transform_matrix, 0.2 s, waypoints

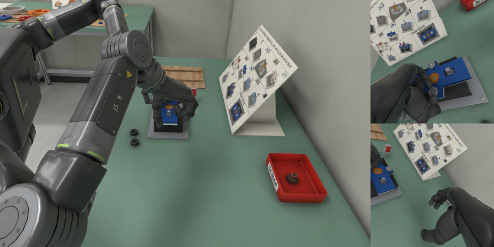R 482 -210 187, 0 0 -100, 96 28 0, 56, tips 15 12 125, 24 82 125, 6 82 125, -10 40 66, -21 39 59. L 478 26 74, -2 -5 -100, -100 -1 3, 8, tips 18 -31 107, 18 -62 108, 7 -45 63, -10 -43 56, -22 -42 51. Base. Camera 378 -688 557, 22 76 -62, 97 -24 4
right matrix: -0.276 0.961 -0.001 0.482 0.961 0.276 0.004 -0.210 0.004 0.000 -1.000 0.187; gripper: 0.056; thumb: 0.015 0.012 0.125; index: 0.024 0.082 0.125; middle: 0.006 0.082 0.125; ring: -0.010 0.040 0.066; little: -0.021 0.039 0.059
left matrix: 0.016 -1.000 -0.024 0.478 -0.999 -0.014 -0.050 0.026 0.049 0.025 -0.998 0.074; gripper: 0.008; thumb: 0.018 -0.031 0.107; index: 0.018 -0.062 0.108; middle: 0.007 -0.045 0.063; ring: -0.010 -0.043 0.056; little: -0.022 -0.042 0.051
base: 0.000 0.000 0.000

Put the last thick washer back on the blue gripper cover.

right matrix: -0.276 0.961 0.000 0.481 0.961 0.276 0.005 -0.210 0.005 0.001 -1.000 0.187; thumb: 0.015 0.011 0.125; index: 0.024 0.083 0.125
left matrix: 0.016 -1.000 -0.023 0.478 -0.999 -0.015 -0.048 0.026 0.048 0.023 -0.999 0.065; gripper: 0.000; thumb: 0.018 -0.033 0.105; index: 0.018 -0.060 0.107
base: 0.000 0.000 0.001
